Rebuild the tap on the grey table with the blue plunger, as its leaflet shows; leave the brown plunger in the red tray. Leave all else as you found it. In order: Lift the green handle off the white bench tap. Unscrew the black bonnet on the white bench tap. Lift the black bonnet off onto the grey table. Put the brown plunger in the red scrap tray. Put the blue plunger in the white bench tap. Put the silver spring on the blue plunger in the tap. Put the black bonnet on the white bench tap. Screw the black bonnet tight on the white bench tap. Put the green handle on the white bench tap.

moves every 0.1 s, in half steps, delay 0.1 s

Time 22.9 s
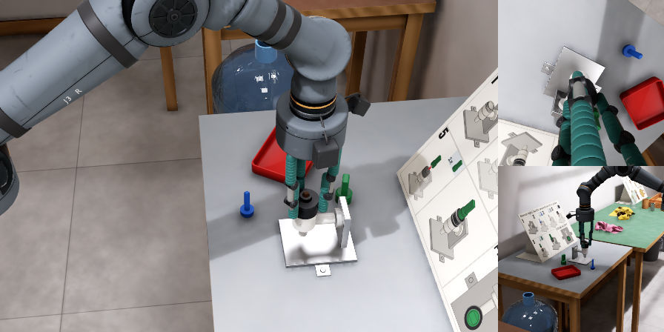C546 R519709432500600500401500515041e474602412

R500500500500390500500
R500500500500392500500
R500500500500392500500
R500500500498390500500
R500500500498390500500
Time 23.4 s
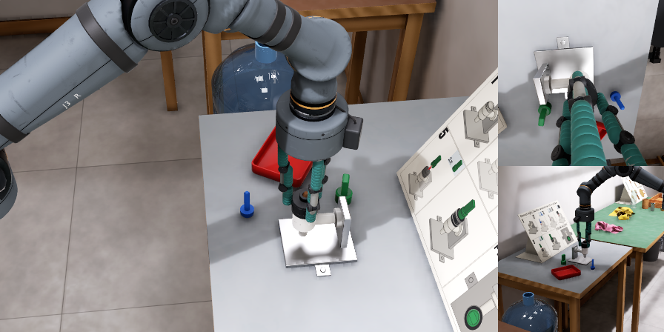C546 R519709432500600500436500423041e473603411

R500500500500390500500
R500500500500390500500
R500500500498390500500
R500500500498390500500
R500500500500392500500
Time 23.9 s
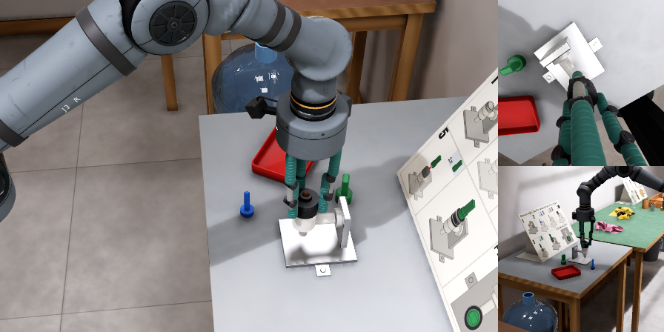C546 R519708432500600500534500406041e473603411

R500500500500390500500e497506492
R500500500498390500500
R500500500500390500500
R500500500500392498500
R498500500498390498500
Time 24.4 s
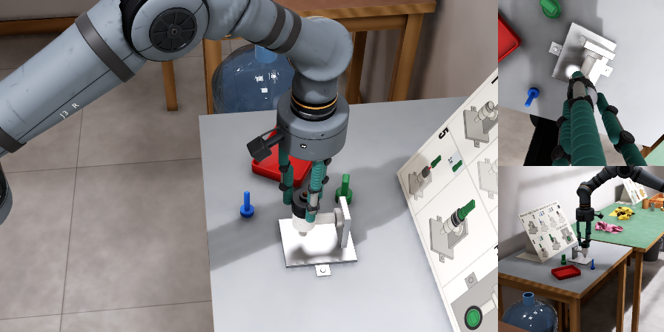C546 R519708432500600500598500480041e473605409

R498500500498390500500
R498500500500390500500
R498500500500390500500
R498500500498392500500
R498500500500392500500
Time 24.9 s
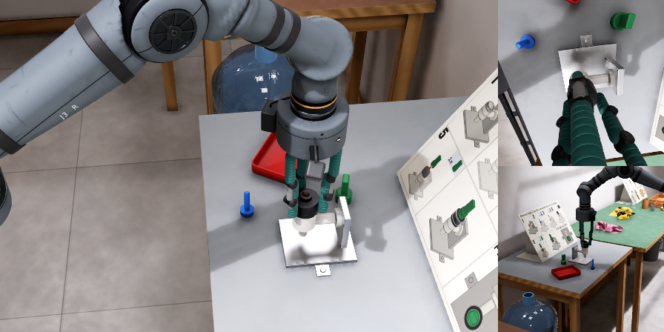C546 R519708432500600500567500574041e473605409

R498500500500398500500
R498500500498436498500
R498500500500476498500
R498500500500496500500
hold
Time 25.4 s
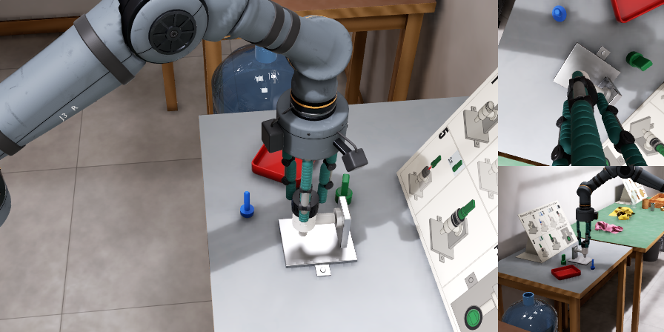C546 R519708432500600500514500599041e473605409

hold
R498500500500502500511
R500500500500510500500
R500500500500548500500
R502500500500588500500
R500500500500606500500e498500498
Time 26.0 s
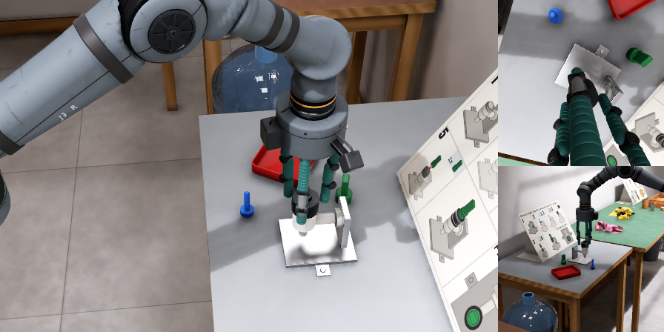C546 R519708432500600500529500596052e473605409

R500500500500608500500
R500500500500608500500
R500500500500608500500
R500500500500610500500
R500500500500610500500
